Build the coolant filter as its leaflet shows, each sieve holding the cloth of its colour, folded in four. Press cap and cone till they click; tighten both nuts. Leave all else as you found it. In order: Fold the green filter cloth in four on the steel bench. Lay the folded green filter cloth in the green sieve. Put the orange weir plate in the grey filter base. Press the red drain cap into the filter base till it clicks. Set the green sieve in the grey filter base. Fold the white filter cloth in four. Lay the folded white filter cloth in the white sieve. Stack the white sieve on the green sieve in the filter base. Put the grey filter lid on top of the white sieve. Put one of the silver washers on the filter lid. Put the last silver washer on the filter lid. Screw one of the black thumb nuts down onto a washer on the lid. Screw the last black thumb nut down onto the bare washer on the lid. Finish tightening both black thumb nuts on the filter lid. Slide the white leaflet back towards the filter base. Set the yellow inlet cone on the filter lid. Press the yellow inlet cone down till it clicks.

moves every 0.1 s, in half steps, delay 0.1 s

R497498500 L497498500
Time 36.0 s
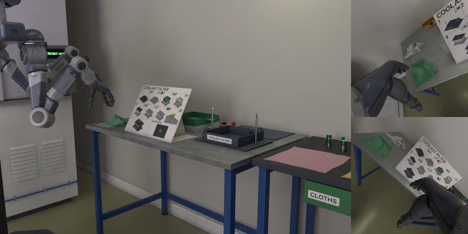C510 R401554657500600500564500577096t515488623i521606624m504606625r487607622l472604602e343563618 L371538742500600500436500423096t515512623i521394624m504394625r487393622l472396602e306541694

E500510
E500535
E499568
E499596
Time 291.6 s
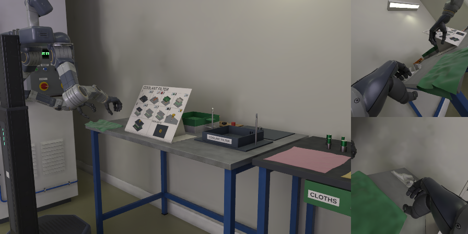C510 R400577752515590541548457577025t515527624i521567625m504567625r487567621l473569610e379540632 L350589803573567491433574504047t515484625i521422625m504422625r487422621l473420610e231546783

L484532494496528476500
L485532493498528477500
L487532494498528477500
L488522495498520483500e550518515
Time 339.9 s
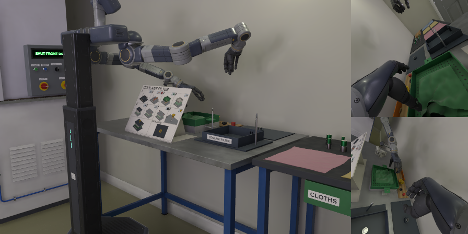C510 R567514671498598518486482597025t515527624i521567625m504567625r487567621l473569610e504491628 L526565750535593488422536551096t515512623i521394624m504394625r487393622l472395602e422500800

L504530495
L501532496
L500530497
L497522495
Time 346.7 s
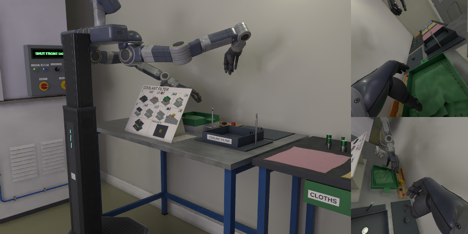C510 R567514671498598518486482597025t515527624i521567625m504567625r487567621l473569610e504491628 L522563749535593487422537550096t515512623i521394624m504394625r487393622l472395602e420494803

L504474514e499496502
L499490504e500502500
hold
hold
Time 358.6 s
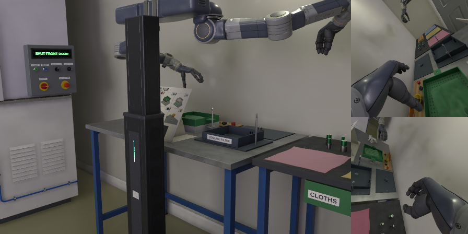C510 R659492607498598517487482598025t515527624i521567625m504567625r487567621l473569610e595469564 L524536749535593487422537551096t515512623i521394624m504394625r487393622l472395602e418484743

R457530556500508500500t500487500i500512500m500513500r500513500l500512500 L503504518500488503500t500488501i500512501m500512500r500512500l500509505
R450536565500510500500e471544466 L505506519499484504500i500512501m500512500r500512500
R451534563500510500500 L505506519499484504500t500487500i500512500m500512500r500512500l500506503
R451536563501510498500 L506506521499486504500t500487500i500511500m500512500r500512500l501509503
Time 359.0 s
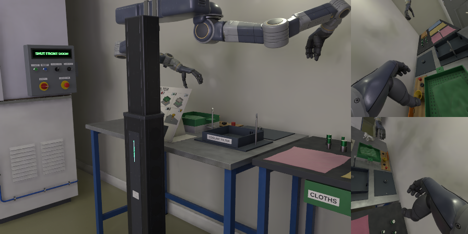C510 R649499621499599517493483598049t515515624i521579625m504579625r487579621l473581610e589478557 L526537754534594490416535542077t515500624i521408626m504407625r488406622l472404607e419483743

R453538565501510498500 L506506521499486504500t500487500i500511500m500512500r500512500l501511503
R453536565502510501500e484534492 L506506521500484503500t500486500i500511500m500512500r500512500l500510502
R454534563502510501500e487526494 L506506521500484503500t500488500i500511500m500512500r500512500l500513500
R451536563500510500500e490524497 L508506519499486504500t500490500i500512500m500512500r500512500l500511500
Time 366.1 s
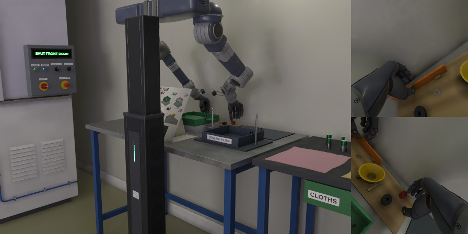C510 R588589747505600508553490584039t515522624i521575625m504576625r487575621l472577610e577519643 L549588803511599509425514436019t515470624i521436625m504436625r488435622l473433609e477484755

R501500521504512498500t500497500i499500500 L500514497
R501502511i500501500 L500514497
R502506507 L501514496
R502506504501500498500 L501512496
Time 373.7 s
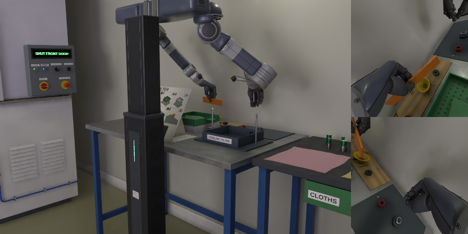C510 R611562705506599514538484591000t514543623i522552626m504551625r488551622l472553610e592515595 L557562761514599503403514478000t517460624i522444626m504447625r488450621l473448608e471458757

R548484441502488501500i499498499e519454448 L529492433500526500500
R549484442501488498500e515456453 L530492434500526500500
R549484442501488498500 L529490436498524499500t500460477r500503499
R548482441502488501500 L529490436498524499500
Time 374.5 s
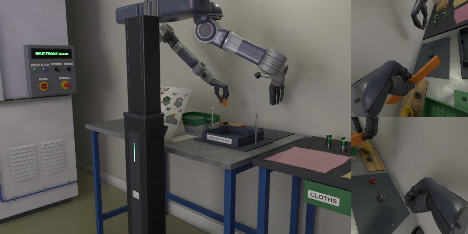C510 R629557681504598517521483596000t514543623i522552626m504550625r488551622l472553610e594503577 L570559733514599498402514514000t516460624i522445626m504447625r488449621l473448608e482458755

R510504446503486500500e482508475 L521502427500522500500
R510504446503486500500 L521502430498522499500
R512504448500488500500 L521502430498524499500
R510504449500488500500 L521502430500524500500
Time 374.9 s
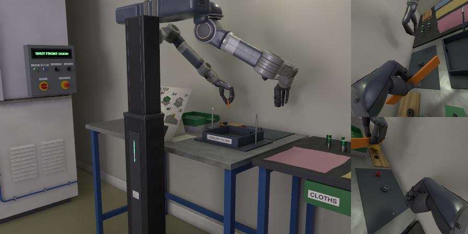C510 R633558668502598519511481598000t514543623i522552626m504550625r488551622l472553610e588506569 L576560715513599495407514533000t516460624i522445626m504447625r488449621l473448608e493460751

R509504448500486500500 L522502428500522500500
R510502446500486500500 L522502428500522500500
R513504446500488500500 L521502430498524499500
R512504448500488500500e496496492 L521502430500524497500
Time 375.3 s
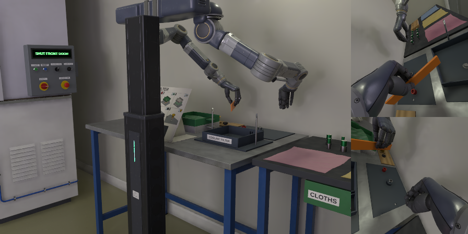C510 R635559658500598519502481598000t514543623i522552626m504550625r488551622l472553610e585507567 L580561701512599493413513547000t516460624i522445626m504447625r488449621l473448608e502461746

R509504448500488500500e498494493 L521502430501522498500e541516472
R512502448501488498500e498498496 L521500430500522500500
R512504448503488500500e501498498 L520502428500524500500
R510504446500486500500 L520502428500524500500
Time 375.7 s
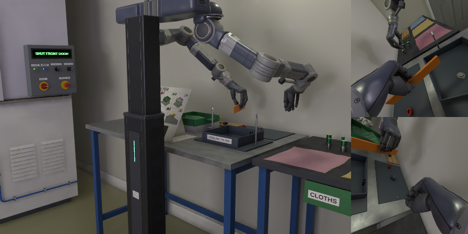C510 R638561646499598521493479598000t514543623i522552626m504550625r488551622l472553610e583507565 L586562686511599491423514562000t516460624i522445626m504447625r488449621l473448608e511464740

R512502448500486500500 L521502430498522499500
R510502449500488500500 L521502430498522499500
R508504452500488500500 L520502434500522500500t499460477
R504502470 L512498460
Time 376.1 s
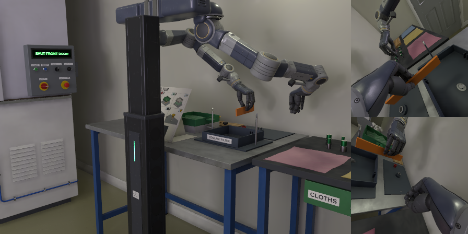C510 R641562634497598521483479596000t514543623i522552626m504550625r488551622l472553610e583506564 L591563670509599489435514575000t516460624i522445626m504447625r488449621l473448608e519468731

L500498487
L496498502500500497500
hold
hold
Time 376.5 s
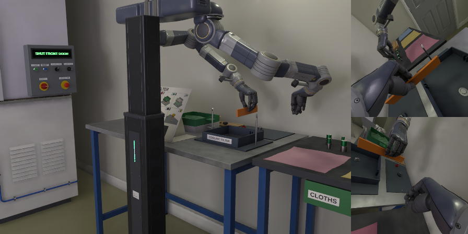C510 R642562632496598521481479596000t514543623i522552626m504550625r488551622l472553610e584506564 L592563666509599489438514577000t516460624i522445626m504447625r488449621l473448608e522469728

hold
R498498499
Li497528484
R496498502 L496500502
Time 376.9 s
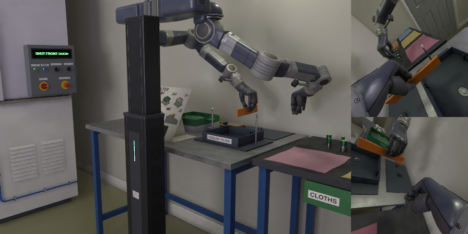C510 R642562632496598521481479596000t514543623i522552626m504550625r488551622l472553610e584506564 L592563666509599489438514577000t516460624i522445626m504447625r488449621l473448608e522469728

hold
hold
hold
hold
R492498494500494500500 L488506483500504503500
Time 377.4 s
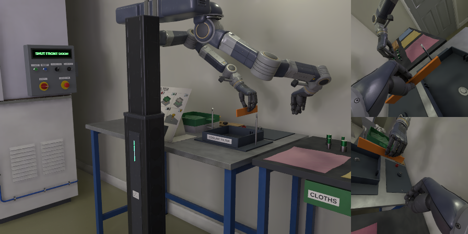C510 R641562632496598521481479596000t514543623i522552626m504550625r488551622l472553610e584506564 L592563667509599489438514577000t516460624i521445625m504447625r488449621l473448608e522469728

R487498487498490499500 L478514467500508503500
R486498486497490500500 L473516460502508501500
R486498486497490500500 L473516460502508501500
R486498486498488499500 L475516461499508502500
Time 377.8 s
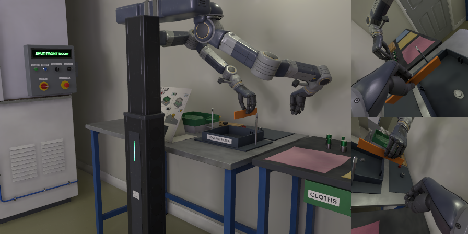C510 R640562630495598519476480595000t514543623i522552626m504550625r488551622l472553610e584505564 L589566661507599489441513580000t516460624i521445625m504447625r488449621l473448608e524470726

R486498486498488499500e503490497 L475518461499508502500
R484498487497490500500e505488497 L476516463502508501500
R484496487498490499500 L476516463502508501500
R484498487498488499500 L475516461500506503500
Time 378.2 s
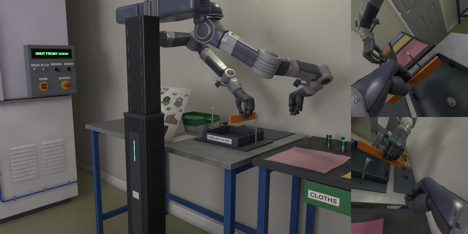C510 R637562627494598517468482593000t514543623i522552626m504550625r488551622l472553610e584504563 L584570652505599489446512583000t516460624i521445625m504447625r488449621l473448608e526472722

R486498486497490500500 L475518461499506502500
R489498491499494502500 L482516475500504500500
R493498497 L488514490500502500500
R494498501 L493514497
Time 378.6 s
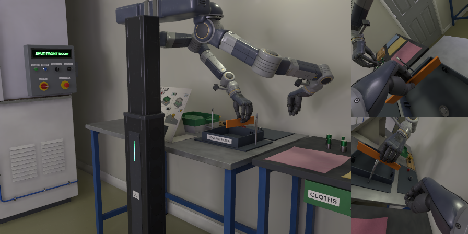C510 R635562624493598516462482591000t514543623i522552626m504550625r488551622l472553610e584503562 L579574645503599489449511586000t516460624i521445625m504447625r488449621l473448608e528475718

R494498498 L493514497
L493514497
R494498498 L491514495
R494498498 L494508495
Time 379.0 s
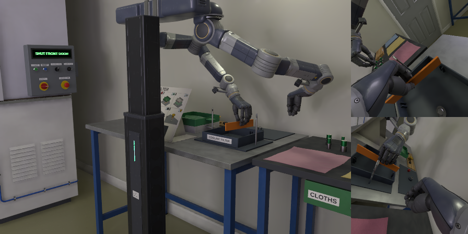C510 R634562624493598516461482591000t514543623i522552626m504550625r488551622l472553610e584503562 L578578644503599489449511586000t516460624i521445625m504447625r488449621l473448608e528478717

hold
hold
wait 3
R496496502 L496498502
hold
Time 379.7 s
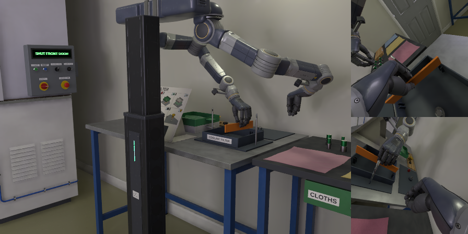C510 R634562624492598516461482591000t514543623i522552626m504550625r488551622l472553610e583503562 L578579644503599489449511586000t516460624i521445625m504447625r488449621l473448608e528479717

hold
hold
L497502500503496500500
L496506499504492498500
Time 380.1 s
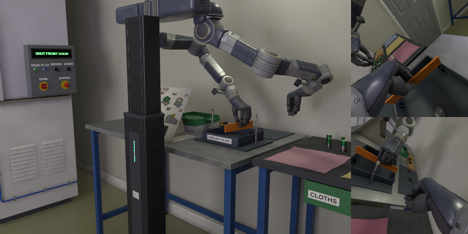C510 R634562624493598516462482591000t514543623i522552626m504550625r488551622l472553610e583503562 L578579644503599489449511585000t516460624i521445625m504447625r488449621l473448608e528479717

L497508497504492498500
L498508499504492498500
L497504500
hold
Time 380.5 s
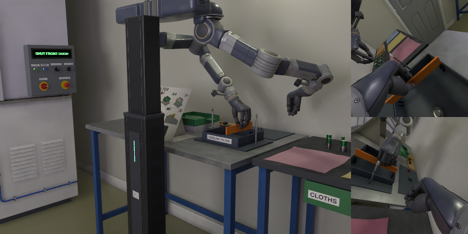C510 R634562624493598516462482591000t514543623i522552626m504550625r488551622l472553610e583503562 L578581644505600493444509582000t516460624i521445625m504447625r488449621l473448608e530478714

hold
hold
L498502499
L498504499
L497506497
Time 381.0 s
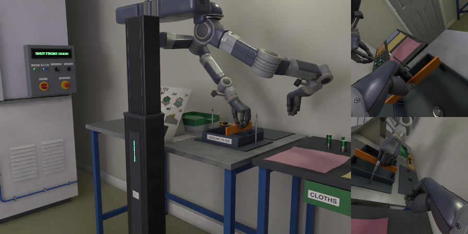C510 R634562624493598516461482591000t514543623i522552626m504550625r488551622l472553610e583503562 L578581644505600493444509582000t516460624i521445625m504447625r488449621l473448608e530478714

L497506500
L497506500500498500500
L497506500t499460477i497528484m501510495r501506497
L496506499500500500500
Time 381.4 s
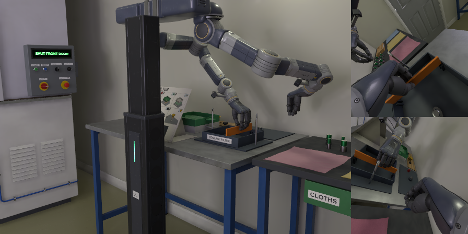C510 R634562624493598516462482591000t514543623i522552626m504550625r488551622l472553610e583503562 L578583643505600493444509582000t516460624i521445625m504447625r488449621l473448608e529480714

L497506500
L497506500
L497506500
L497506500
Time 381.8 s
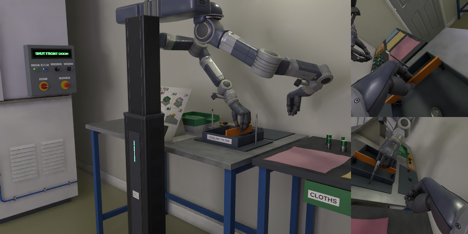C510 R634562624493598516461482591000t514543623i522552626m504550625r488551622l472553610e583503562 L578585643505600493444509582000t516461624i522445625m506447625r488449621l473448608e529482714

L497506500
L497508500
L497508500
hold
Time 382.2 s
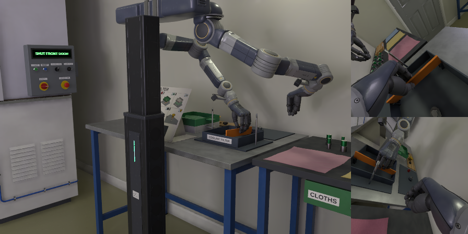C510 R634562624493598516461482591000t514543623i522552626m504550625r488551622l472553610e583503562 L578586644504600492444509582000t516461624i522446625m506447625r488449621l473448608e529483714

L496500499
hold
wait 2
L497500497501498498500
hold
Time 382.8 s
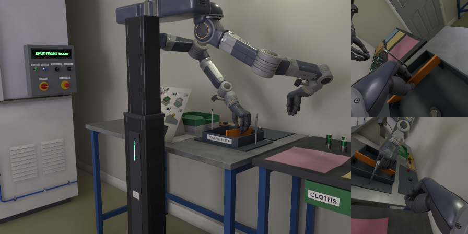C510 R634562624493598516462482591000t514543623i522552626m504550625r488551622l472553610e583503562 L578587644504600492443509582000t516461624i522446625m506447625r488449621l473448608e529484714

hold
L497500497501500498500
L497502497503500497500
L496504499504500495500
L494504498504500495500
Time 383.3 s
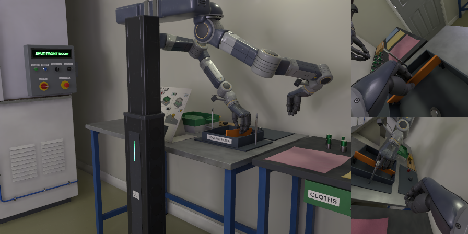C510 R634562624493598516461482591000t514543623i522552626m504550625r488551622l472553610e583503562 L578587643505600493443509582000t515461625i521446625m506447625r488449621l473448608e529483713

hold
hold
L496502499501500498500
L496500499503500497500
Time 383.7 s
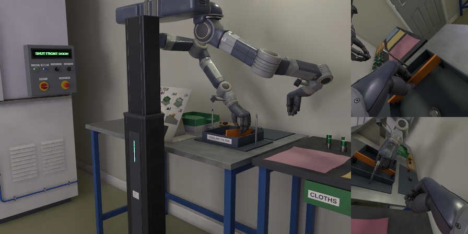C510 R634562624493598516461482591000t514543623i522552626m504550625r488551622l472553610e583503562 L578587643507600495443508582000t515461624i521446625m506447625r488449622l473448608e530483712

L496498499
L496494499501500496500
L496492499502500494500
R494498501 L496492499
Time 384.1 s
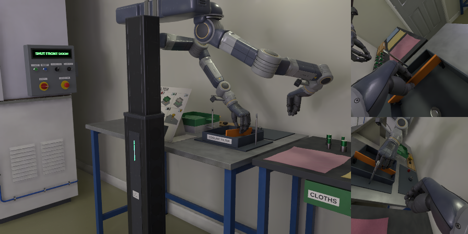C510 R634562624492598516462482591000t514543623i522552626m504550625r488551622l472553610e583503562 L578586643509599496443509582000t515461625i521446625m506447625r488449622l473448608e530482712

L498494499503498497500
L498494499503498497500
hold
hold
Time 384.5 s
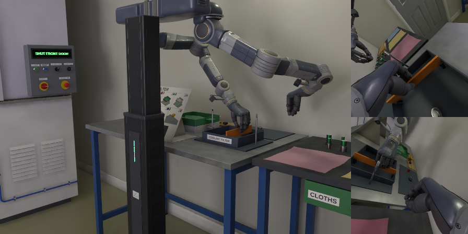C510 R634562624493598516462482591000t514543623i522552626m504550625r488551622l472553610e583503562 L578585643511599497442509581000t515461625i521446625m506447625r488449621l473448608e531480711

hold
L499500502
R497498500 L497504500
L497506500
L497506500
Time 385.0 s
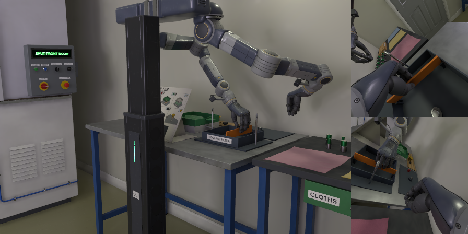C510 R634562624493598516462482591000t514543623i522552626m504550625r488551622l472553610e583503562 L578586643511599497442509581000t515461625i521446625m506447625r488449621l473448608e530480711

L497506500499500502500
L497506500
hold
hold
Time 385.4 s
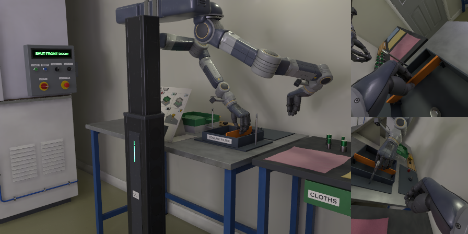C510 R634562624493598516461482591000t514543623i522552626m504550625r488551622l472553610e583503562 L578588643510599497442509581000t515461625i521446625m506447625r488449621l473448608e530482712

Lt500460477r501507497
hold
L497500500
Rt501503500 L497504500
L497508500
L497510500
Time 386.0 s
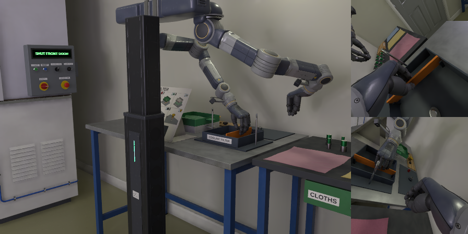C510 R634562624493598516461482591000t514543623i522552626m504551625r488551622l472553610e583503562 L578589643510599497442508581000t515461625i521446625m506447625r488449621l473448608e530483712

L497510500
L497510500
L497510500
L497510500
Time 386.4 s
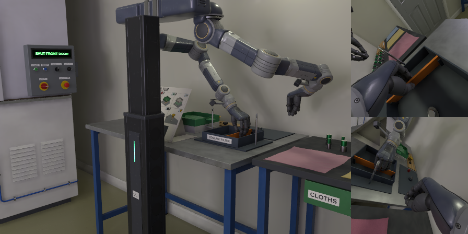C510 R634562624493598516462482591000t514544623i522553626m504551625r488551622l472553610e583503562 L578592643510599497442508581000t515461625i521446625m506447625r488449621l473448608e529486711

L497510500
L497510500
L497510500
Rt500502499
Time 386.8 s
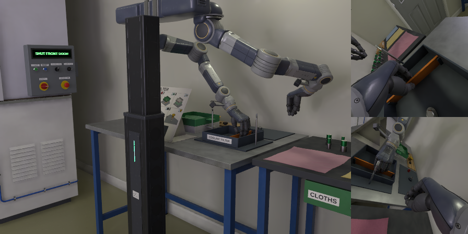C510 R634562624493598516461482591000t514544623i522553626m504551625r488551622l472553610e583503562 L578593643510599497442509581000t515461625i521446625m506447625r488449621l473448608e529489711

hold
hold
L496504502t500469485i498521489m499508496r501506497
L496502502t499489496i499507497m500503499r500502499
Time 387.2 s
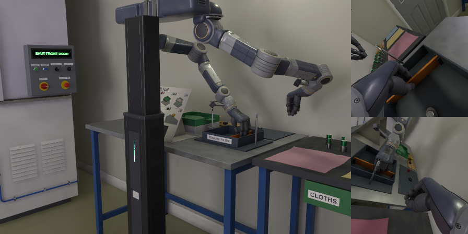C510 R634562624493598516461482591000t514544623i522552626m504551625r488551622l472553610e583503562 L578593643510599497442509581000t515461625i521446625m506447625r488449621l473448608e529489711

L497500500t500501500i500499500m500499500r500499500l500499500
Lt500502500i501498500m501498500r500498500l500498500
Lt500502500i501497500m501496500r500496500l500496500
Lt500503499i500496500m501496500r500495500l500495500
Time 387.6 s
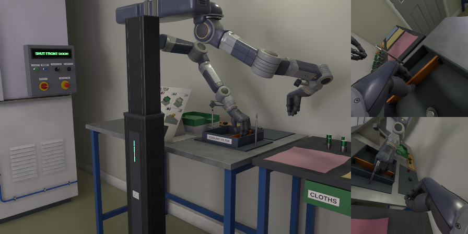C510 R634562624492598516461482591000t514544623i522552626m504551625r488551622l472553610e583503562 L578593643510599497442509581004t516464625i522444625m506445625r488448621l473447608e529488711

Lt499511499i500488500m500489500r500491500l499490501
Lt499509499i499490500m499491500r500490500
Lt499506500i500495500m498493500r500491500l500491501
Ll500494500
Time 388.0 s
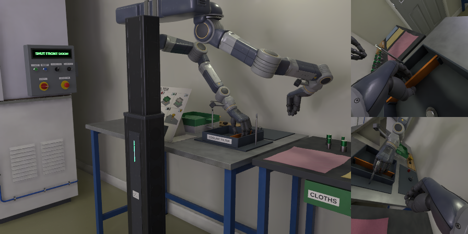C510 R634562624493598516462482591000t514544623i522552626m504551625r488551622l472553610e583503562 L578593643510599497442509581023t515472624i521433625m506435625r487438621l472437609e529488711

Li500501500
Lt500499500l500498500
Ll500499500
hold
L497488500
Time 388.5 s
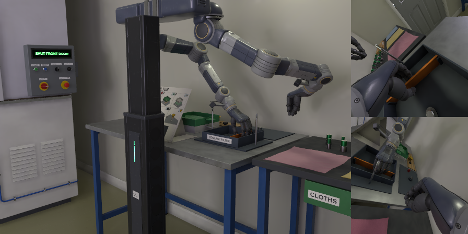C510 R634562624493598516461482591000t514544623i522552626m504551625r488551622l472553610e583503562 L578593643510599497442509581023t515472624i521434625m504434625r487434621l472432609e529488711

L497472500
Rt501502499 L497464500
L497464500
L497464500
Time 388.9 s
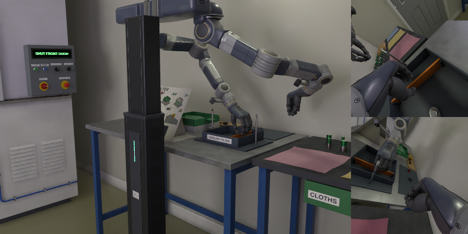C510 R634562624493598516461482591000t514544623i522552626m504551625r488551622l472553610e583503562 L578587643510599497442509581023t515472624i521434625m504434625r487434621l472432609e530481712

L497464500
L502462510497498500500
L509460520494498501500
L514458527493498502500
